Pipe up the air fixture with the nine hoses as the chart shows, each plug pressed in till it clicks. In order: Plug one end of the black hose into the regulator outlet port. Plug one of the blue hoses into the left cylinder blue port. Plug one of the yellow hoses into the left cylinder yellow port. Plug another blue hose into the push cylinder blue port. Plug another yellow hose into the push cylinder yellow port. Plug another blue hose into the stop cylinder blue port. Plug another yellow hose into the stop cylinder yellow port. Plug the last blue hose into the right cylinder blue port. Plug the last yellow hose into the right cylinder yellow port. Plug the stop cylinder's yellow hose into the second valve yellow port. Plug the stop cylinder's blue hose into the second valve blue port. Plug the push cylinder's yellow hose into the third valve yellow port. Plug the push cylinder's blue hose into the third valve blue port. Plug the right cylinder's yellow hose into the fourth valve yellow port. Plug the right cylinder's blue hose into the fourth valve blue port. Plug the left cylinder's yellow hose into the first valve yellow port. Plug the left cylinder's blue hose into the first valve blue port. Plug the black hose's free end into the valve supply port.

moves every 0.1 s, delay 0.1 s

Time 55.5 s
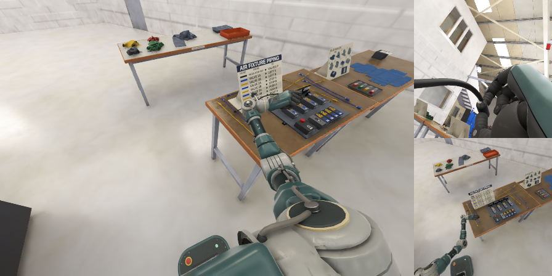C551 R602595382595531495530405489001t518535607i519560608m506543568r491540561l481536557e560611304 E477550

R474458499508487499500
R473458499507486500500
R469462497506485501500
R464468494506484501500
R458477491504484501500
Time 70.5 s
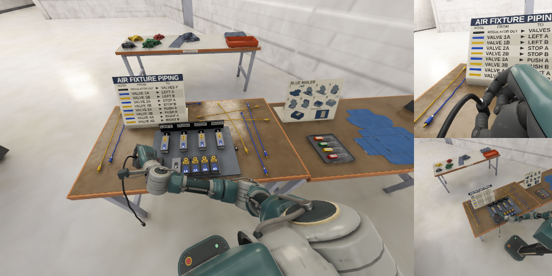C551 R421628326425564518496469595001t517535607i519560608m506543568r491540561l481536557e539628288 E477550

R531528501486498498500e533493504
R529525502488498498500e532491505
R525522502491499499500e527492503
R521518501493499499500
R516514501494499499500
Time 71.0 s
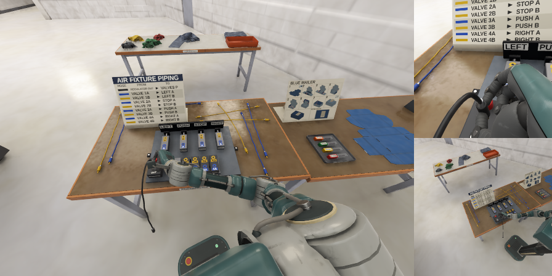C551 R436643327427568499492493599001t517535607i519560608m506543568r491540561l481536557e555625289 E477550

R512510501496499499500
R507507500497500499500
R504504499
hold
hold
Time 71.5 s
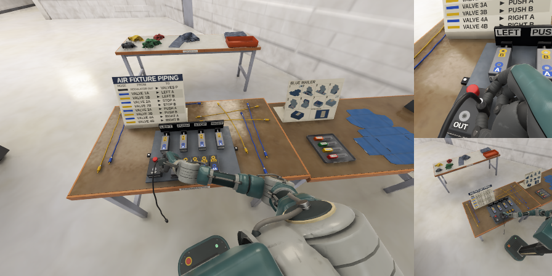C551 R442648327428569493491500600001t517535607i519560608m506543568r491540561l481536557e561623289 E477550

hold
hold
hold
hold
R483504500499500501500
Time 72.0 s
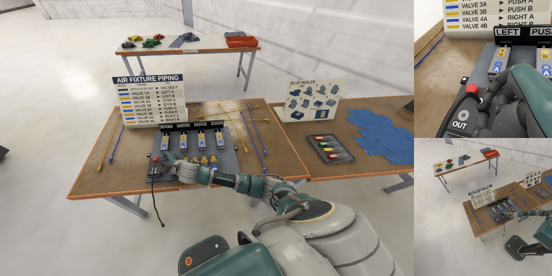C551 R442648327428569493491500600001t517535607i519560608m506543568r491540561l481536557e561623289 E477550

R468509502499500502500
R466513502499500502500
R474514501499500502500
R487509500e489502501
hold
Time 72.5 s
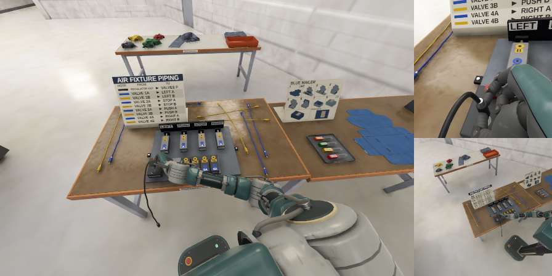C551 R430653328426567492491502600001t517535607i519560608m506543568r491540561l481536557e549626288 E477550

hold
hold
R499500498
hold
hold
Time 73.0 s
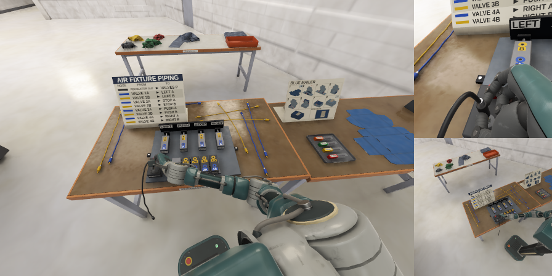C551 R429654328426567492491502600001t517535607i519560608m506543568r491540561l481536557e548626289 E477550

R499502499
R499507499499500500500
R499509499498500499500
R499508499
R499507499
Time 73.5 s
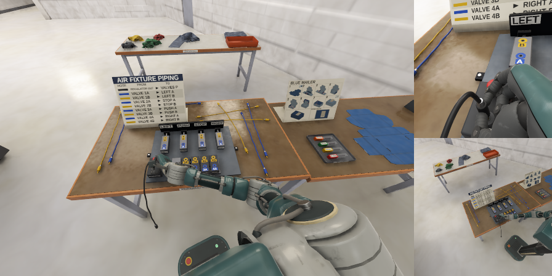C551 R429656328426567491491503600001t517535607i519560608m506543568r491540561l481536557e548627288 E477550

R499507499
R500506498
hold
R500505498
R501505498
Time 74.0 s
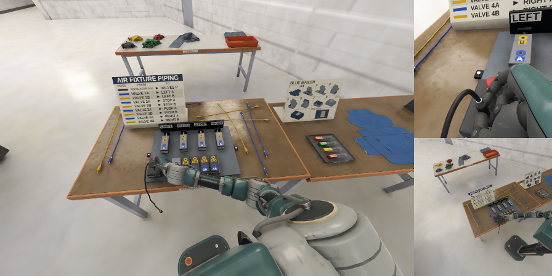C551 R429658329426567491491503600002t518535606i519560608m506543568r491540561l481536557e547627288 E477550

hold
R500506498
hold
R500507498
hold
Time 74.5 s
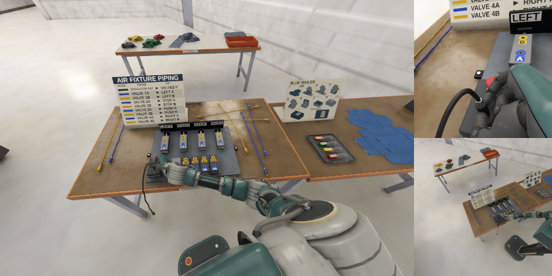C551 R428658329426567491491503600002t518535606i519560608m506543568r491540561l481536557e547627288 E477550

hold
hold
hold
hold
hold
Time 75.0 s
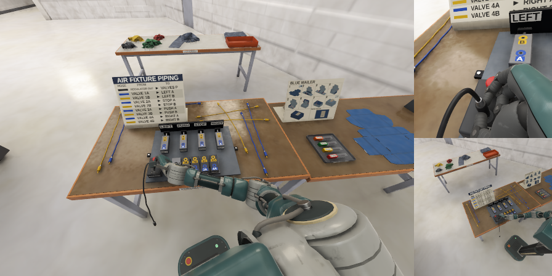C551 R428658329426567491491503600002t518535606i519560607m506543568r491540561l481536557e547627288 E477550

hold
hold
hold
hold
hold
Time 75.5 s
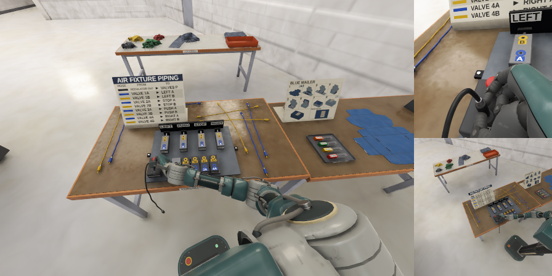C551 R428658329426567491491503600002t518535606i519560607m506543568r491540561l481536557e547627288 E477550

hold
R501508498
hold
hold
hold
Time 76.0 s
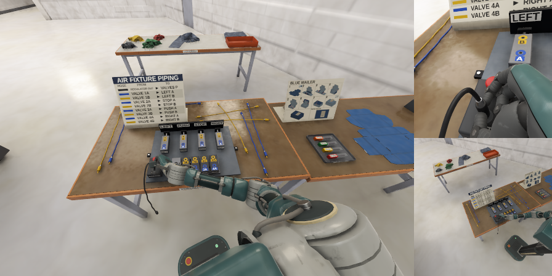C551 R429658329426567491491503600002t519535606i519560607m506543568r491540561l481536557e547627288 E477550

R501509497
hold
hold
hold
hold
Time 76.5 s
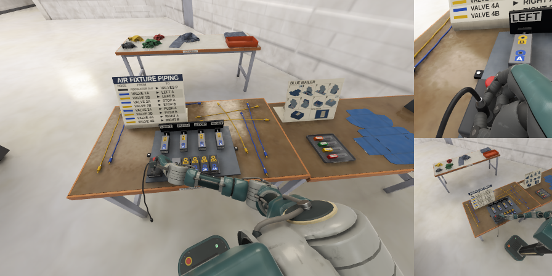C551 R429658329426567491491503600002t519535606i519560607m506543568r491540561l481536557e547627288 E477550

hold
hold
hold
hold
hold
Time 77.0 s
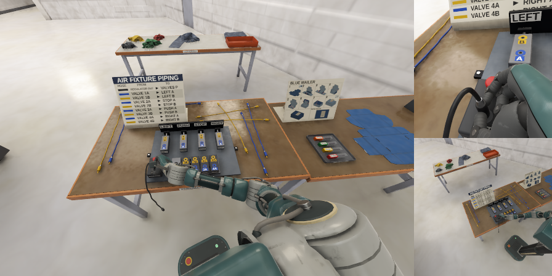C551 R429658329426567491491503600002t519535606i519560607m506543568r491540561l481536557e547627288 E477550

hold
hold
hold
R501508497501500500500
R501508496502500500500
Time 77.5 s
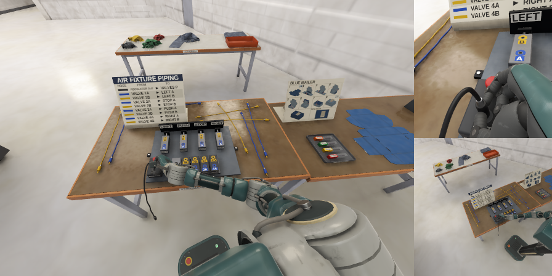C551 R429658329426567491491503600002t519535606i519560607m506543568r491540561l481536557e547627288 E477550

R501508496502500497500
R500508497501500493500
R500507497500500490500
R501507497500500489500
R501506497500500490500
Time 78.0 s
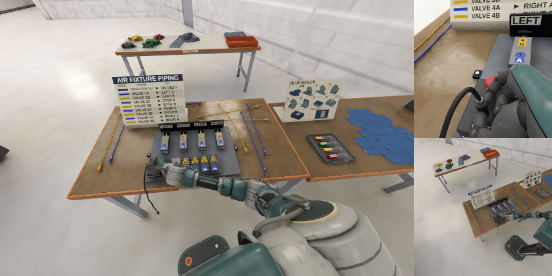C551 R429659329431572494490500600002t520535606i519560607m506543568r491540561l481536557e546627289 E477550

R501506497500500491500
R501507497499500498500
R501507497499500505500
R502507497499500505500
hold
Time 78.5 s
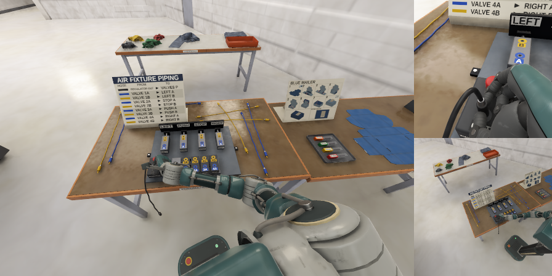C551 R429659329435576494490500599002t520535606i519560607m506543568r491540561l481536557e545626290 E477550

hold
hold
hold
hold
hold
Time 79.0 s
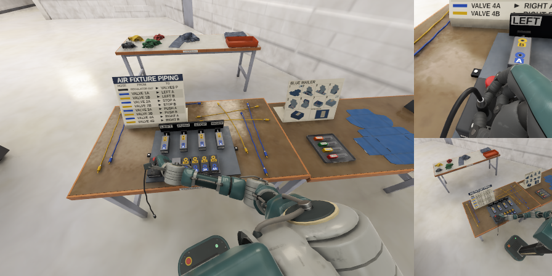C551 R429659329433574493490500599002t520535606i519560607m506543568r491540561l481536557e545627289 E477550

hold
hold
hold
hold
hold
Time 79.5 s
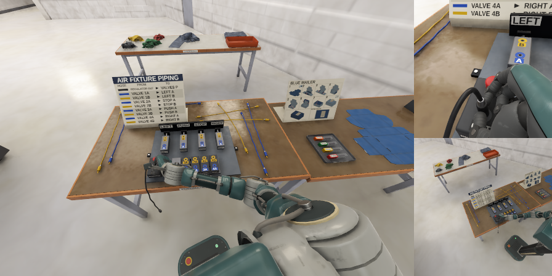C551 R429659329433574493490500599002t520535606i519560607m506543568r491540561l481536557e545627289 E477550

R501507497
R501509497500501500500
R502512497500501501500
R502515497
R502517497
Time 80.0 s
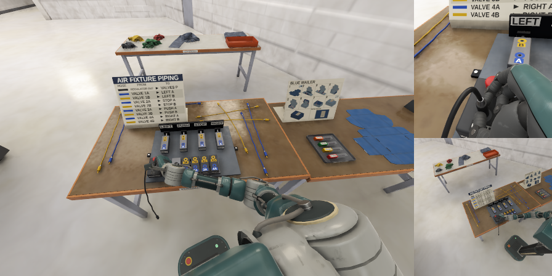C551 R429659329432573495491499600002t520535606i519560607m506543568r491540561l481536557e545627288 E477550

R502517497499500499500
R500516496l500500501
R500518496
R500519496
R500520496
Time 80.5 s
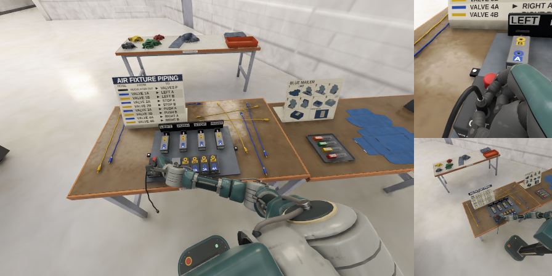C551 R429661330432573496491497600002t522535606i519560607m506543568r491540561l480536557e545628288 E477550

hold
hold
hold
hold
hold
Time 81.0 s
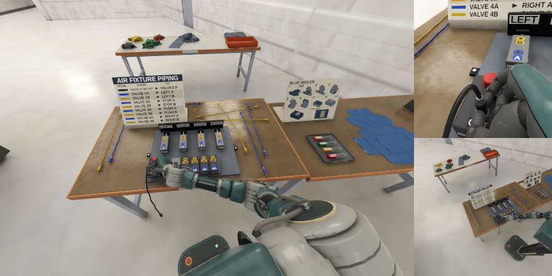C551 R429661330431573496491497600002t523535606i519560607m506543568r491540561l480536557e545628287 E477550

R500513497t498516491i502484491
R500507498t499504498i500496498
R499505498t500499500i499500500
Rt500498500i499501500
R500504498t500498500i500502500
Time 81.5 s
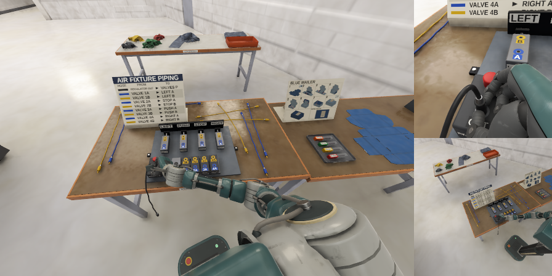C551 R430661329432573495491499600002t523534605i519560607m506543568r491540561l480536557e546628287 E477550

R501503498t500497501i500503500
R507501499t498493500i498508501m500500502r500500501l500501501
R514496500t496494501i498509502m500500504r500500502
R524483502t495496500i497509502m500500505
R530468503500500501500i498504501m500500504r499500502l500501500e532485512
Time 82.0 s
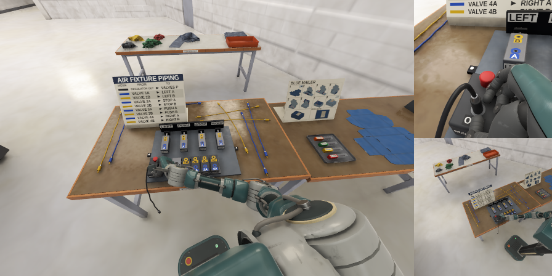C551 R433661329433574494491499600013t521527606i518567607m506543570r491540562l480537558e549627287 E477550

R530459504499500501500t498500500i500499500r499500502
R527456505t499500500l500501500
R527457507500501497500m500500501r500500502l500501501
R530460509500503494500
R535465511501504491500l500501501e522476517
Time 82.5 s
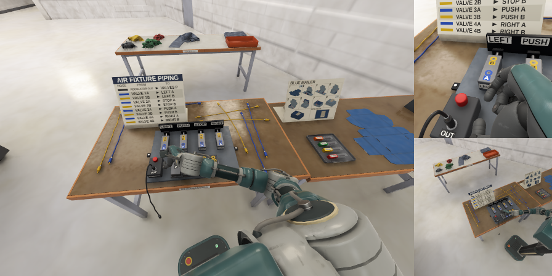C551 R449641332433574494492500600015t518526606i517569608m506543574r490540565l479538559e564619293 E477550

R538469511503504489500e522474517
R540471512503505487500e520474515
R540473512503505486500e518475513
R540473513503505486500e518474512
R540473513504505486500e517474511
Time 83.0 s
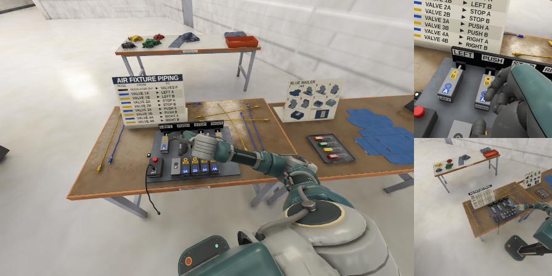C551 R470625339449586503500497600015t518526606i517569608m506543574r490540566l479539560e575606301 E477550

R540473512504506486500e517474509
R540472512503506486500
R540472512503505487500
R540473513503505487500
R540473512503506486500
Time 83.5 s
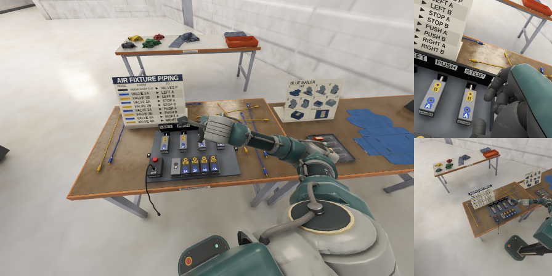C551 R493611347472595513508489599015t518526606i517569608m506543574r490540566l479539560e583593306 E477550

R539473512503506486500
R539473512504505486500
R539473512504505486500
R539473511503505487500
R537475510503505488500e514476495
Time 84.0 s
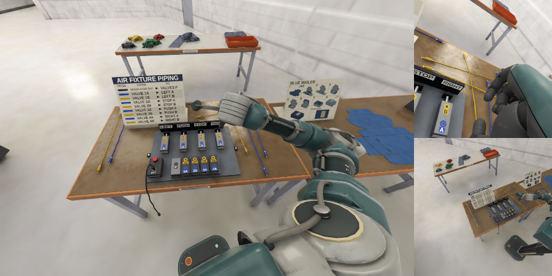C551 R516597355499598521514480597015t518526606i517569608m506543574r490540566l479539560e591580306 E477550

R523484506502504492500
hold
R499500499500500499500
hold
hold
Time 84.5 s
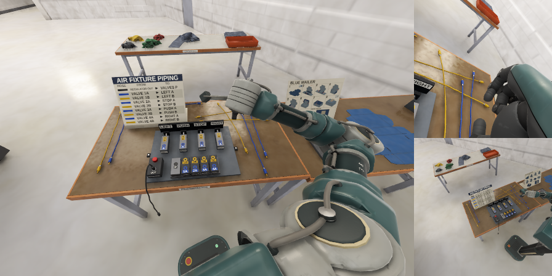C551 R526590358511597523516475596015t518526606i517569608m506543574r490540566l479539560e594574305 E477550

B501502500
B502506499
B503510499
B505515499
B507519499
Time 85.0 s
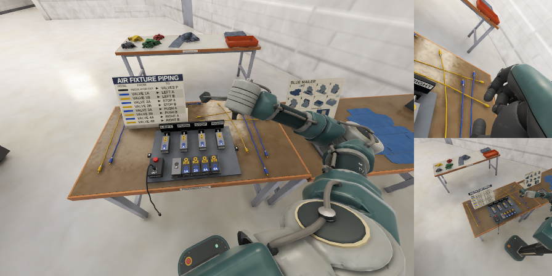C551 R526590358511597523516475596015t518526606i517569608m506543574r490540566l479539560e593574305 E477550

B508523498
B509526497
B510530497
B512534497
B513538497
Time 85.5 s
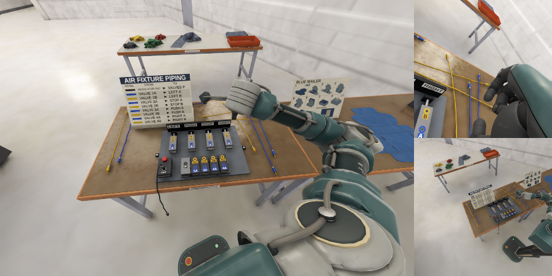C551 R526590358511597523516475596015t518526606i517569608m506543574r490540566l479539560e594574305 E477550

B514542496
B515545496
B517548496
B518551496
B519554495
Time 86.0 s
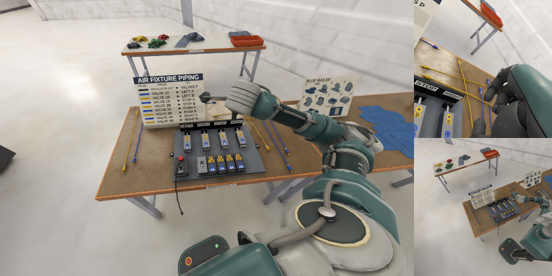C551 R526590358511597523516475596015t518526606i517569608m506543574r490540566l479539560e594574306 E477550

B520556495
B521559494
B521561494
B522563494
B523565495
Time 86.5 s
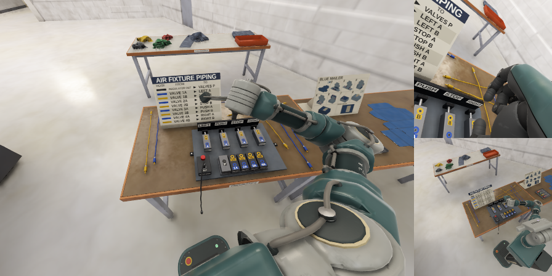C551 R526590358511597523516475596015t518526606i517569608m506543574r490540566l479539560e594574305 E477550

B523567494
B524568494
B524569494
B525571494
B525571493
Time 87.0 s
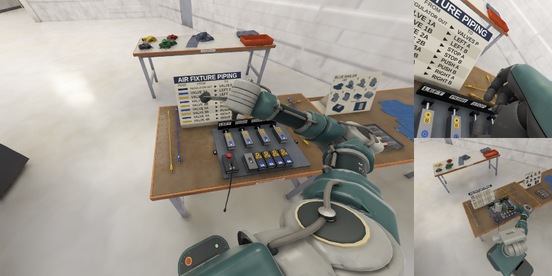C551 R526590358511597523516475596015t518526606i517569608m506543574r490540566l479539560e594574305 E477550

B525572493
B525572494
B525572494
B525571494
B525570493
